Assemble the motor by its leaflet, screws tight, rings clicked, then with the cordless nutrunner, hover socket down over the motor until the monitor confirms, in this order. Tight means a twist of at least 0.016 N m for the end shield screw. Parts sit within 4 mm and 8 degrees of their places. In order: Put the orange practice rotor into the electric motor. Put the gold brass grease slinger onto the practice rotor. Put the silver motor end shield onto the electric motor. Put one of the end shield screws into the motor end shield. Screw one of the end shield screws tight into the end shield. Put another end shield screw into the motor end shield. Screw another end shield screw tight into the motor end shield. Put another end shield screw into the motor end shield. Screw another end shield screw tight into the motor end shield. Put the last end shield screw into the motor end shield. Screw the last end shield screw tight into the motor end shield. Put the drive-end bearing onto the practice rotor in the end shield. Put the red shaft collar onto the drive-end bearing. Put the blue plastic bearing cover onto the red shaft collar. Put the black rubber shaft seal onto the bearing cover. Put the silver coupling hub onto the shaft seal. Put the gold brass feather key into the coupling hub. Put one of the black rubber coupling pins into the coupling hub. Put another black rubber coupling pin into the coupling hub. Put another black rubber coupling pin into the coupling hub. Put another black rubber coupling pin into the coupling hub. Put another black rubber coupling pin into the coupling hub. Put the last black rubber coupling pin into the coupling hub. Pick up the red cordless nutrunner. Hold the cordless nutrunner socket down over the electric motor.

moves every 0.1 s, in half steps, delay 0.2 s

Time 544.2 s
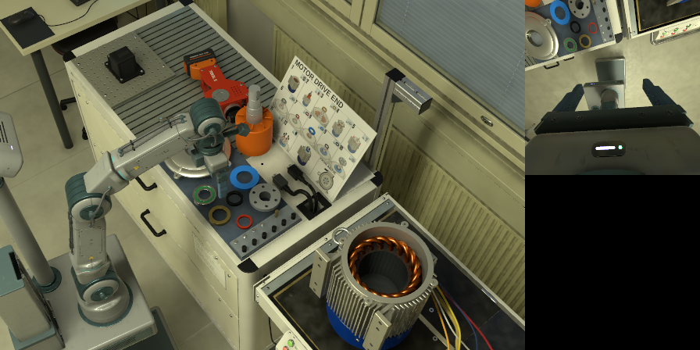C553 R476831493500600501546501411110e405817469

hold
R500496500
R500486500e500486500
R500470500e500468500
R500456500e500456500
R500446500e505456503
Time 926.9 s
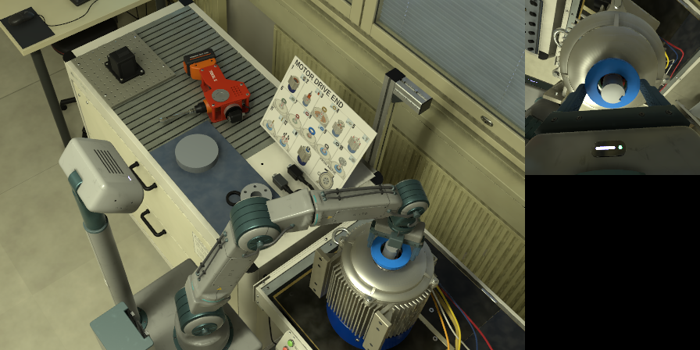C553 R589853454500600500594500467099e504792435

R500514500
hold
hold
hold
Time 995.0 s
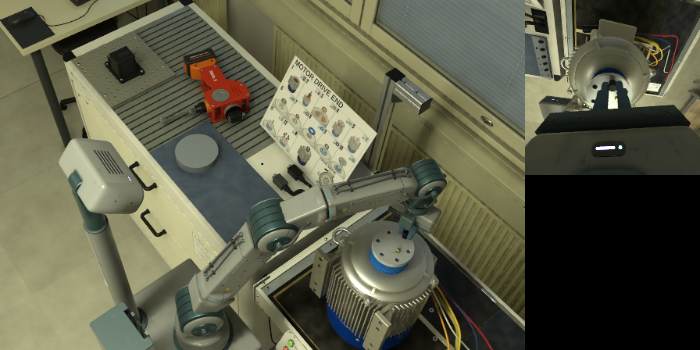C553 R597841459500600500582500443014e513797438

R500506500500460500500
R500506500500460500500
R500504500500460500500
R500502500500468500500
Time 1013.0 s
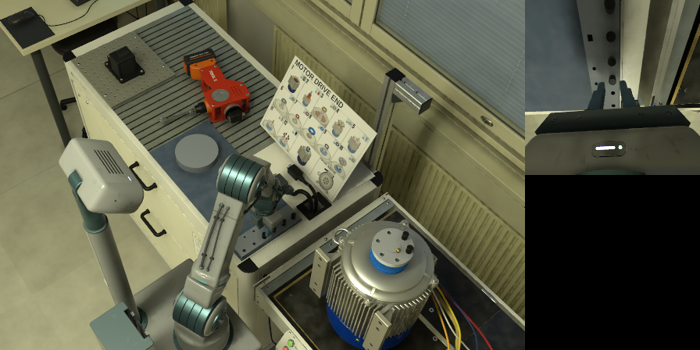C553 R512934516500600500565500424027e495801472

R502520499
hold
R500504500
hold
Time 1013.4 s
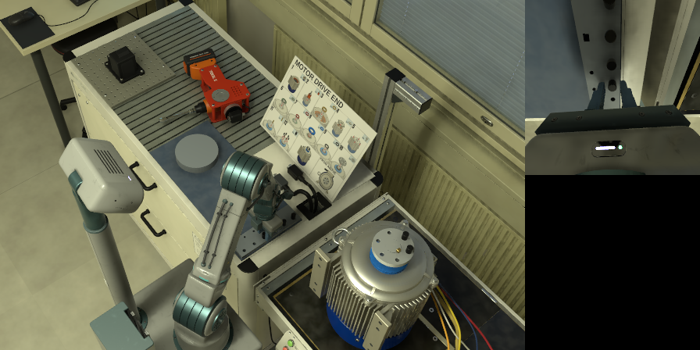C553 R512939516500600500565500424027e497804476

R499500498501500502473
hold
hold
R500500500
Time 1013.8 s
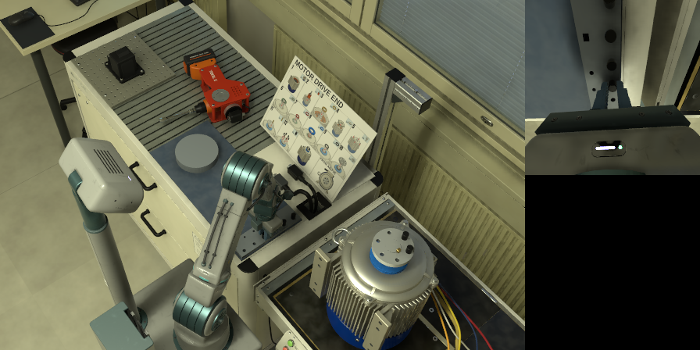C553 R512940516500600500565500424015e498804476

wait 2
R500484500
R500466500
R503446497
R509434494
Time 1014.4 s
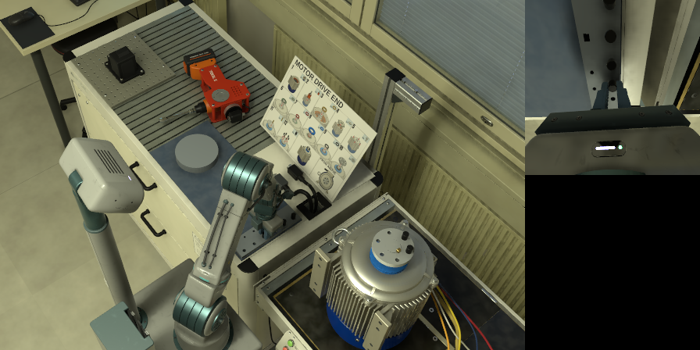C553 R512938516500600500565500424014e498804475

R521420486
R533408477
R542400470
R546396469
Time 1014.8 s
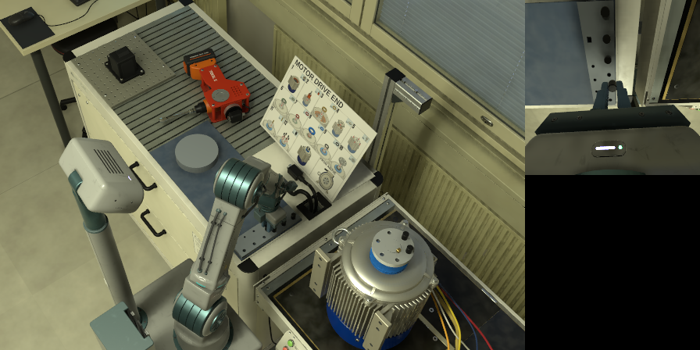C553 R515923514500600500565500424014e494797465

R548396469498500499500
R548398469
R547398467
R549398466
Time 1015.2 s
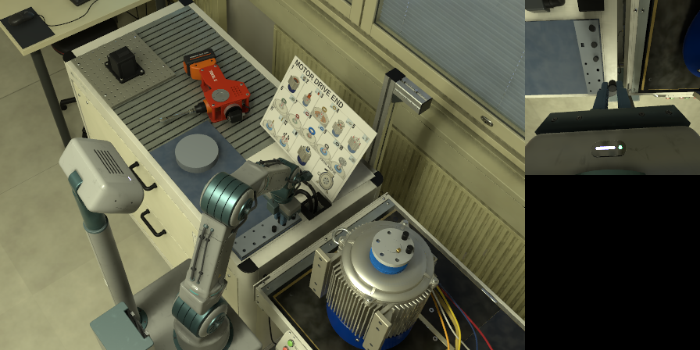C553 R524901508500600500565500424014e488790450

R551398466
R553400465
R554402463
R556404461
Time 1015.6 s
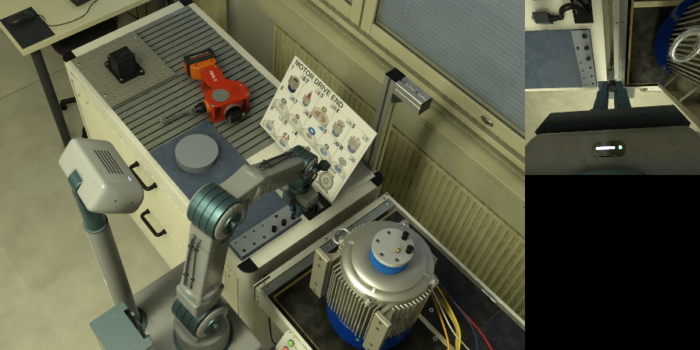C553 R534880501500600500565500424014e482787440

R561408457
R567414456500502500500
R570420453
R576426449
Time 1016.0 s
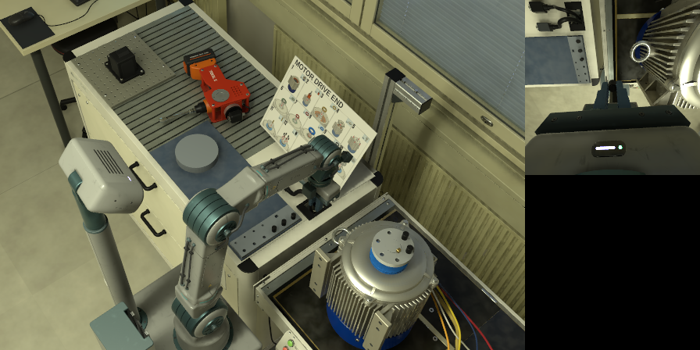C553 R546860492500600500565500424014e481786436

R578430444498500501500
R580436444
R584440443
R586444442
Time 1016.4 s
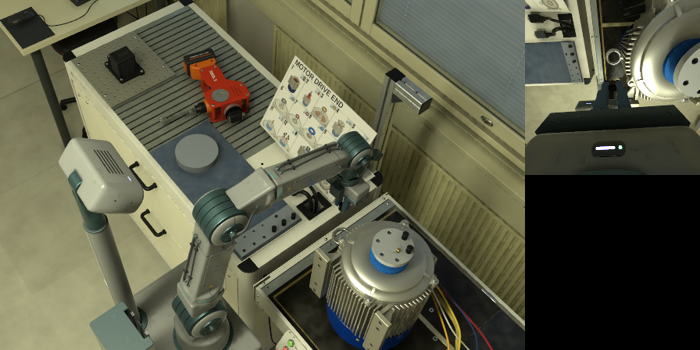C553 R562844482500600500565500424014e485787437

R589454439
R587466438
R570486451
R547502467
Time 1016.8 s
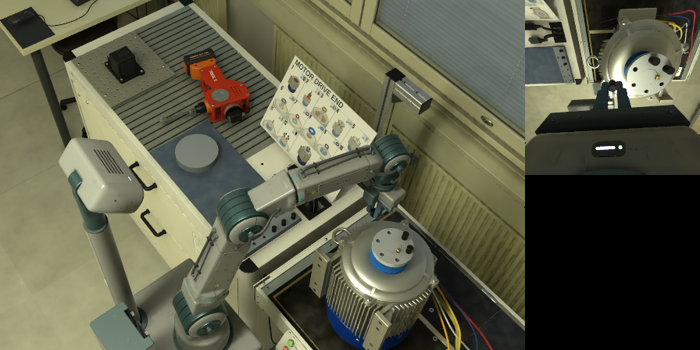C553 R579833469500600500565500424014e497790439

R523512486
R507512496
hold
R500504500
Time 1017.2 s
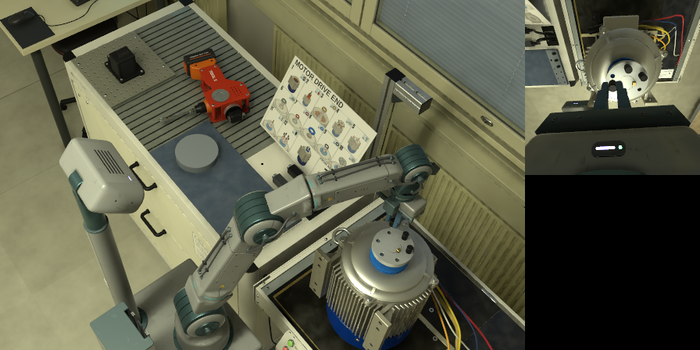C553 R588834463500600500565500424014e506794440

hold
hold
hold
hold
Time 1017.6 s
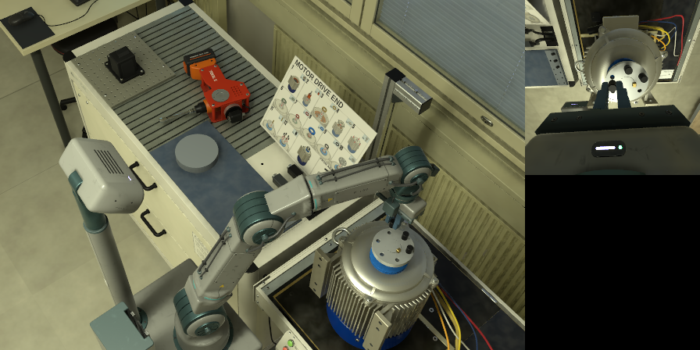C553 R588835463500600500565500424014e506793440

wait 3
R500502500
R500504500
R500508500
R500510500
R500510500
R500510500
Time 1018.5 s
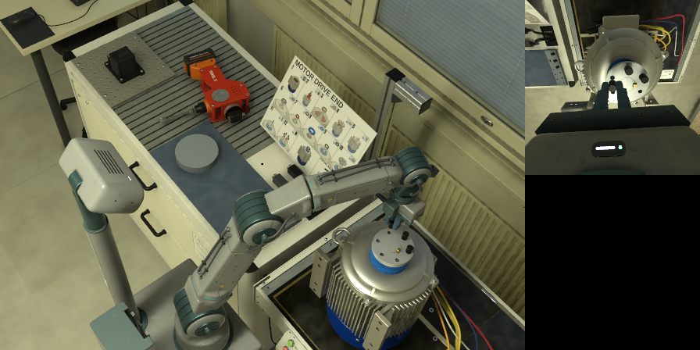C553 R588836463500600500565500424014e506793440

R500510500
R498510499
R500510500
R500508500
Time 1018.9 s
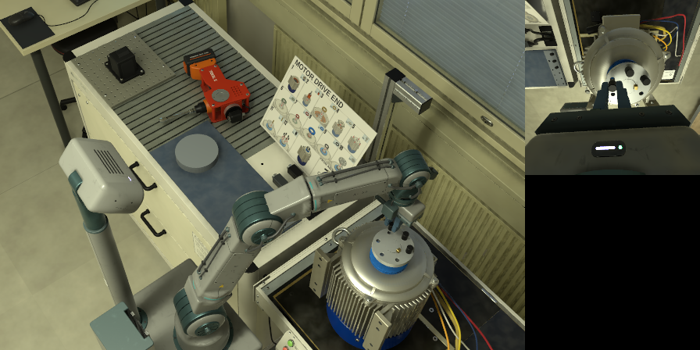C553 R588838463500600500565500424014e505793440

R500508500500492500500
R500508500500476500500
R499508498500464500500
R500506500500460500500
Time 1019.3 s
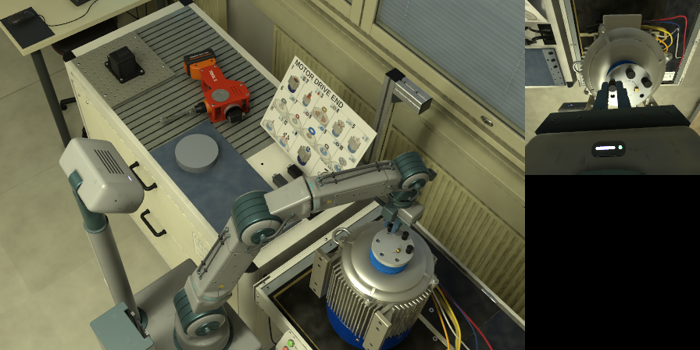C553 R588840463500600500568500427014e505793440

R500506500500460500500
R500506500500460500500
R500506500500460500500
R500506500500460500500
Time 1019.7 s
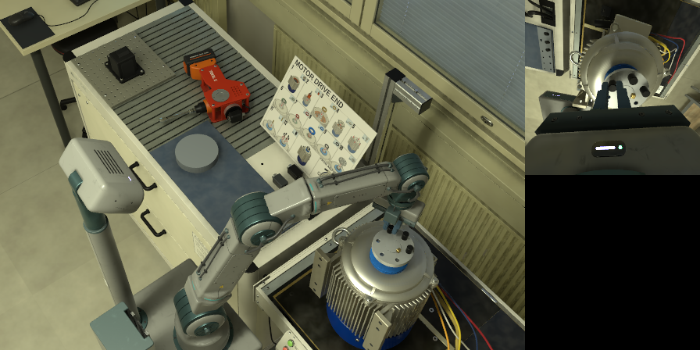C553 R588841463500600500586500449014e505793439

R500506500500460500500
R500504500500460500500
R500502500500468500500
R500500500500484500500
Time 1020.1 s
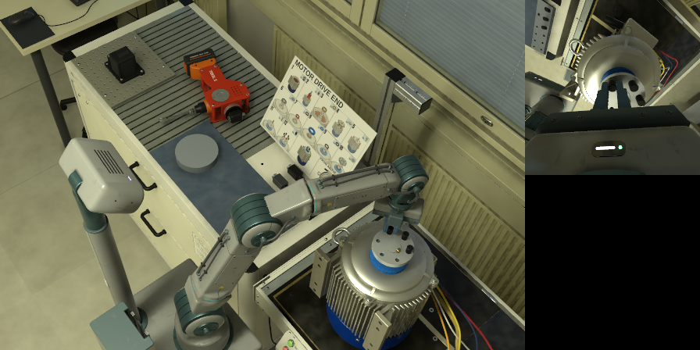C553 R588843463500600500597500476014e505793438

hold
R500500500500500500500
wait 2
R500500500500500500510
hold
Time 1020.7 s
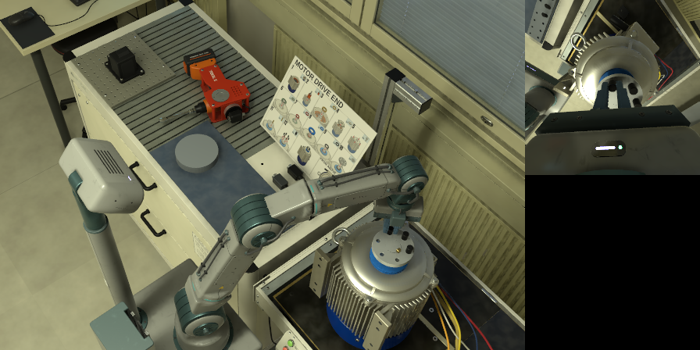C553 R588843463500600500599500487014e505793438

hold
hold
R499490498
R499474498
R498464515
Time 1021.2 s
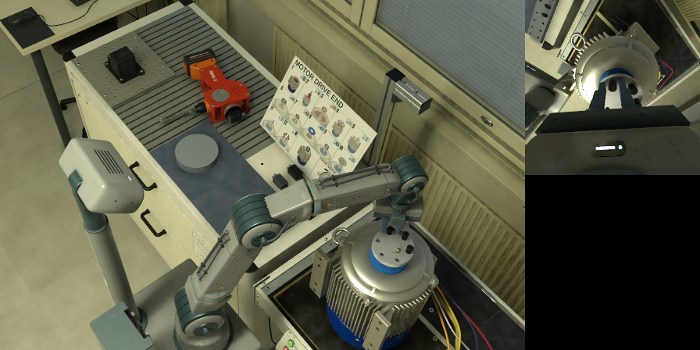C553 R588843463500600500599500487024e505793438

R493464545
R485478576500502500500
R476500597500504500500
R470524605500506500500
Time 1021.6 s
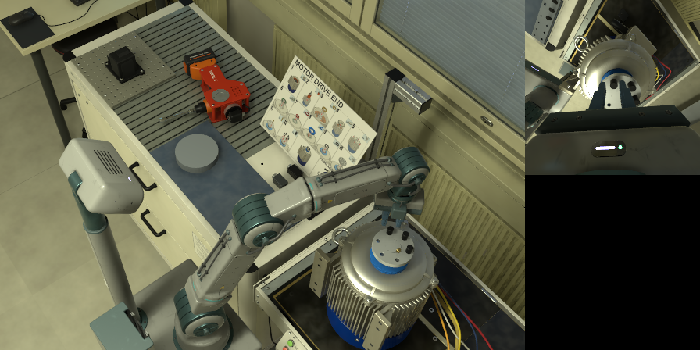C553 R587837467500600500599500487024e506793439

R463538603500508500500
R455548597500510500500
R449552590500510500500
R443556583502510499500
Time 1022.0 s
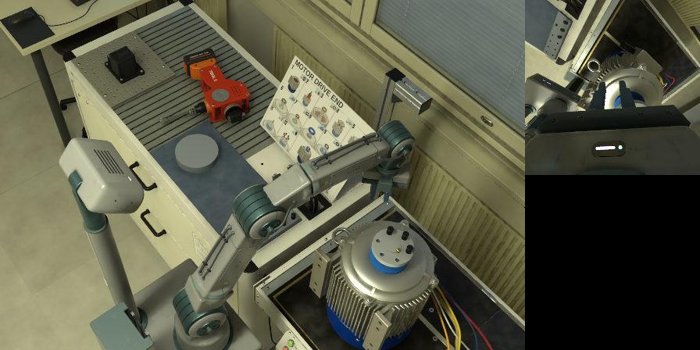C553 R581840488500600500598500483024e506795446

R439562574502510499500
R436568562502512499500
R434576555500514500500
R437586545500516500500
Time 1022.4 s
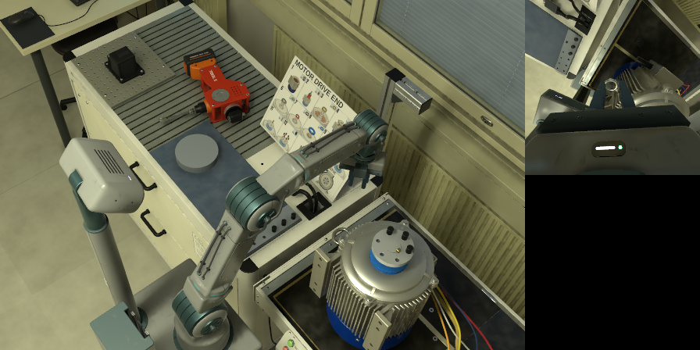C553 R570852505500600500597500475024e502794450

R443594536501518502500
R447596526502522501500
R448598522502524499500
R443598521500524500500
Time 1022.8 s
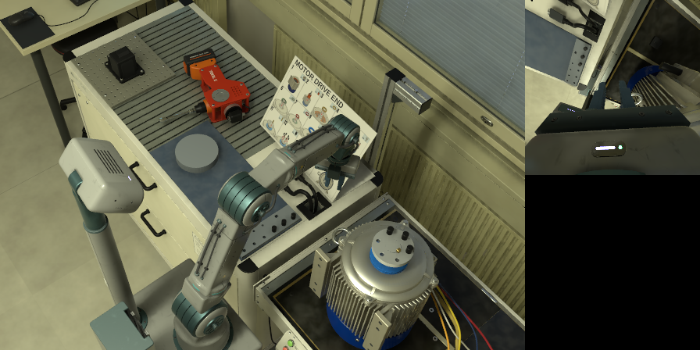C553 R557869515500600499593500464024e498793453

R443598519500524500500
R442598515500526500500
R441596513500526500500
R439596512500526500500
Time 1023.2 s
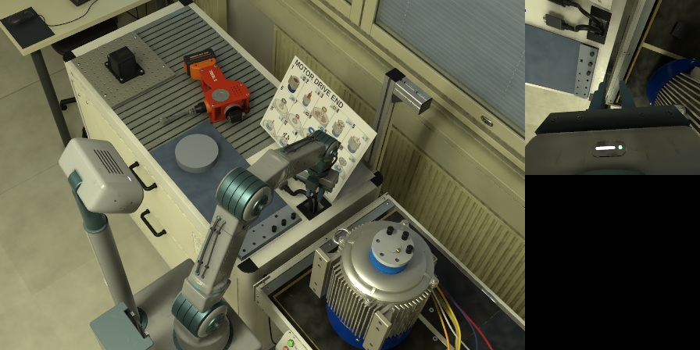C553 R546890519500600500586500448024e497794457

R437596510502526499500
R436596507502526499503
R435594503500524500500
R443582503500522500500
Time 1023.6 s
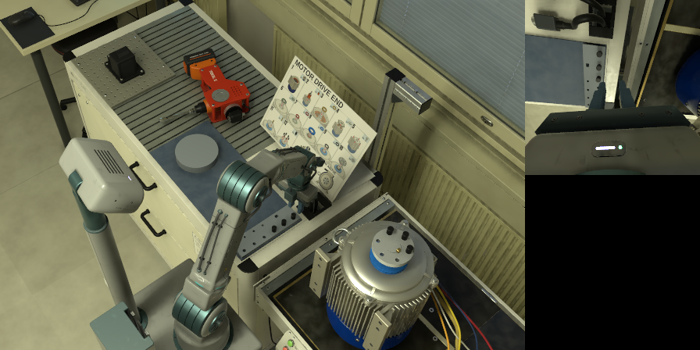C553 R533911522500600500574500433024e496797464

R457560501500516500500
R473534499502510499500
R487516499
R496506499501502502500
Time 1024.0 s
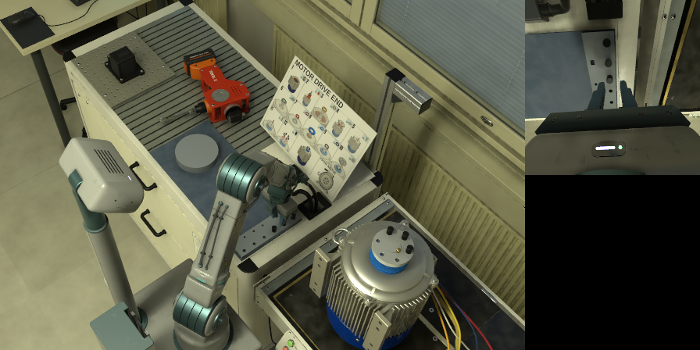C553 R522927522500600499563499422027e495801473

R498502501
hold
R500500500
hold
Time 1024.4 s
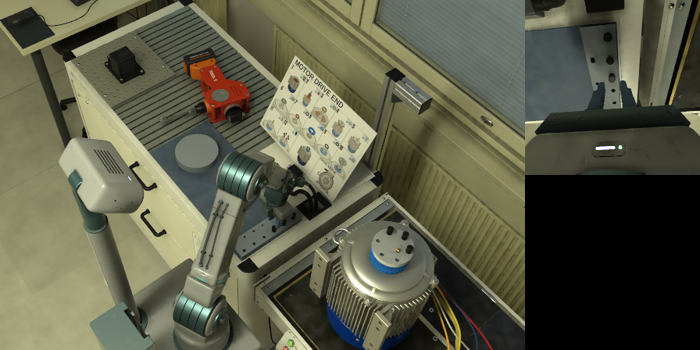C553 R520930522500600500561500421027e495802474

hold
R500514500
R498528501
R498538501
R500538500
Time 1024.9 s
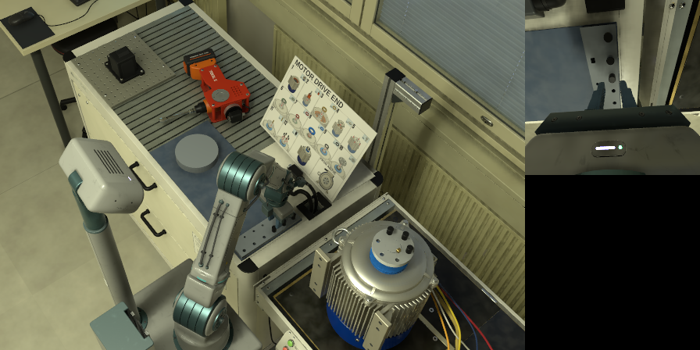C553 R520931522500600500561500421027e496803475

R499530498
R500520500
R500510500
hold
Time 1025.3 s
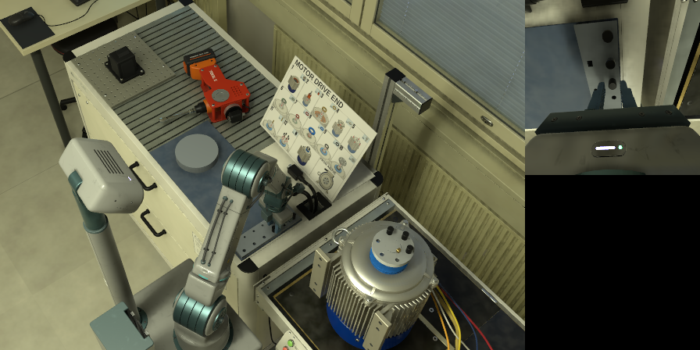C553 R520938522500600500561500421027e498806479

hold
R500498500500500500473
hold
R500500500
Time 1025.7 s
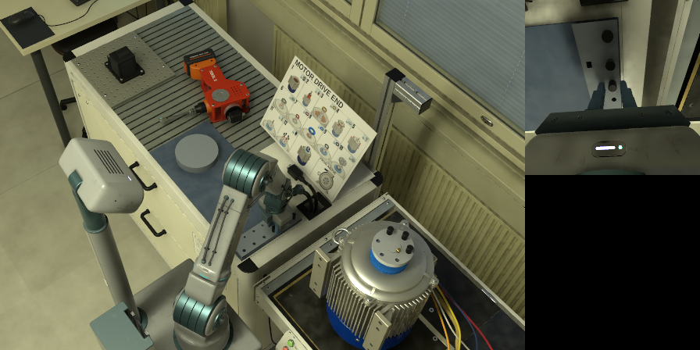C553 R520939522500600500561500421027e498807480

hold
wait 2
R500484500
R500466500
R504448499
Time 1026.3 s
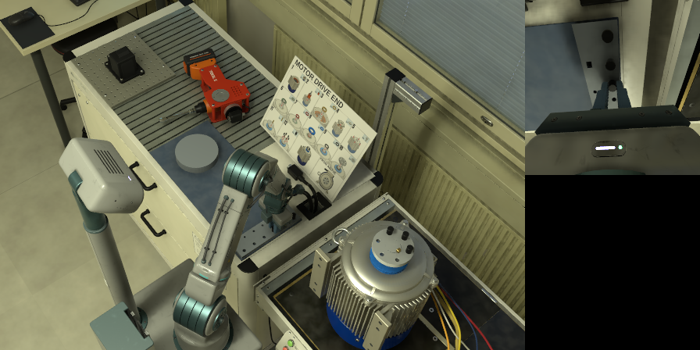C553 R520939523500600500561500421014e498807480

R512438497
R528424495
R541414491
R552406486
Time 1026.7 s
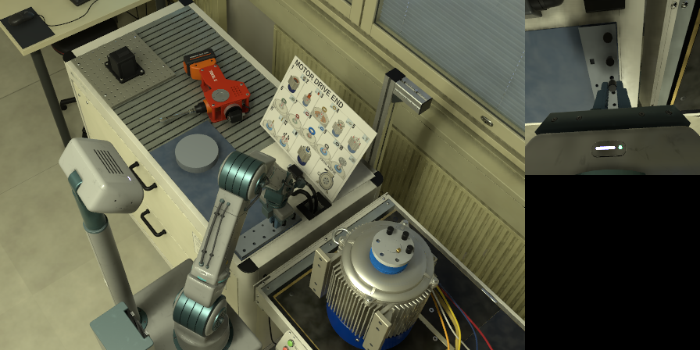C553 R521930522500600500561500421014e496802474

R558404485
R560402484
R558400483
R557400479499500498500
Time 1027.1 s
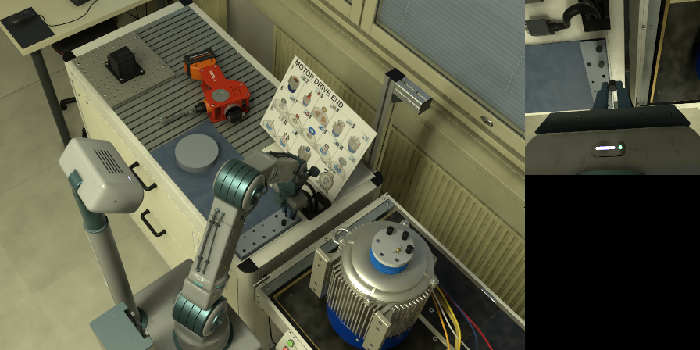C553 R530911520500600500561500421014e494796463

R556402477
R555402475
R557404475
R558404470
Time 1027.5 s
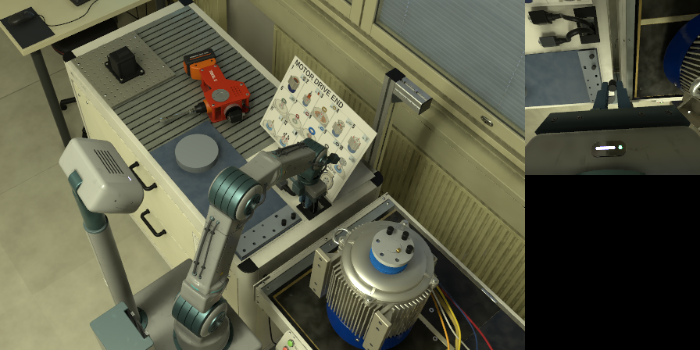C553 R542890516500600500561500421014e492793455

R558406468
R559408464
R561412457
R563418448
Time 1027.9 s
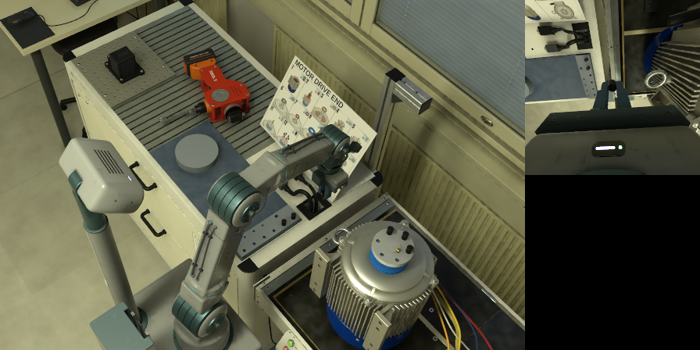C553 R554870510500600500561500421014e493791450

R564424444
R564430436
R562434430
R558438423
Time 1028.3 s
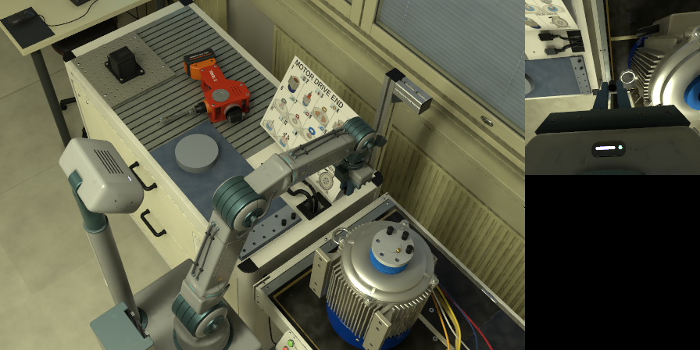C553 R567852500500600500561500421014e496792448

R554442415498502501500
R550450408
R545458403
R539470397
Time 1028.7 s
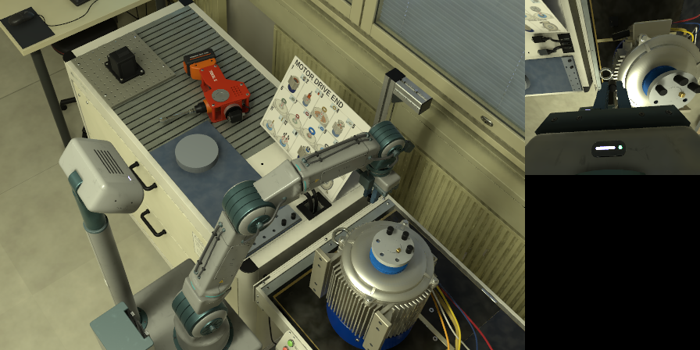C553 R579839484500600500561500421014e501793446

R533478390
R528488387
R521496391500500500500
R513506414
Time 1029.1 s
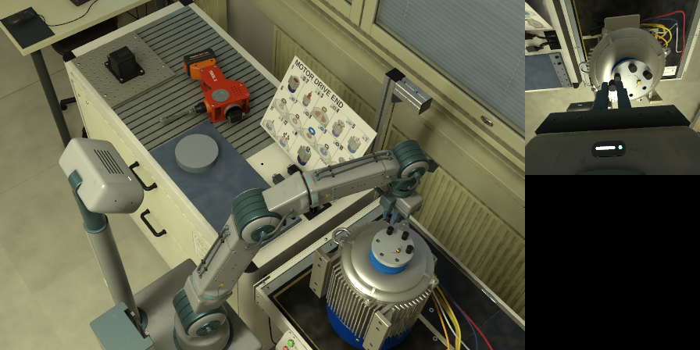C553 R587832463500600500561500421014e505793441

R506510445
R502512477
R500512494
R500508500
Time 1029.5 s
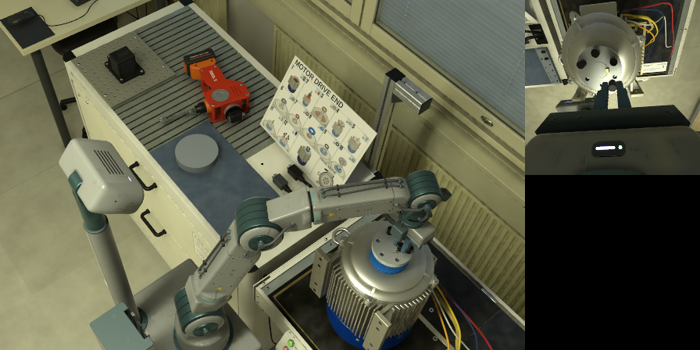C553 R591833445500600500561500421014e506793436

R500504500
hold
hold
hold
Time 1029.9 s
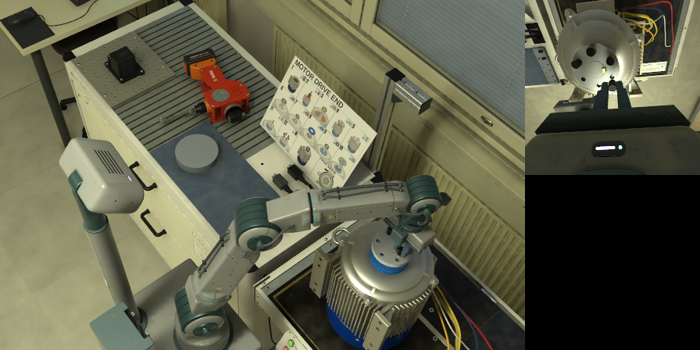C553 R591834444500600500561500421014e505793436

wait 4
R500502500
R500506500
R500508500
R500510500
R500510500
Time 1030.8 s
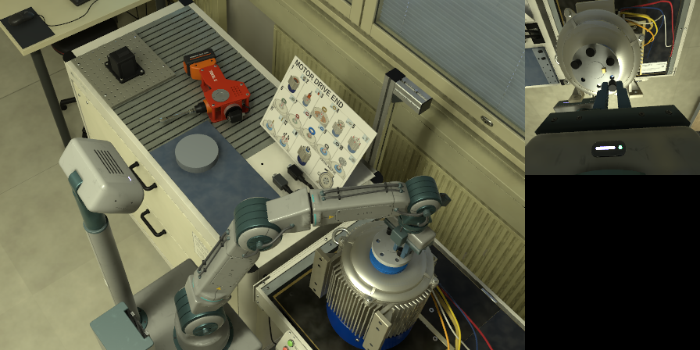C553 R591835444500600500561500421014e505793436

R500510500
R501510502
R501510502
R500510500
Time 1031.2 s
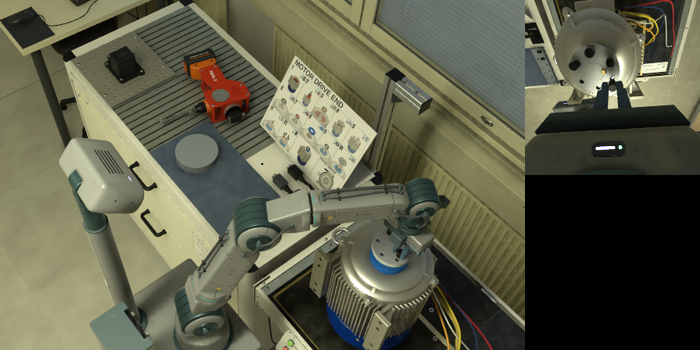C553 R591837444500600500561500421014e505792435

R500510500
R500508500500490500500
R500508500500476500500
R499506498500464500500
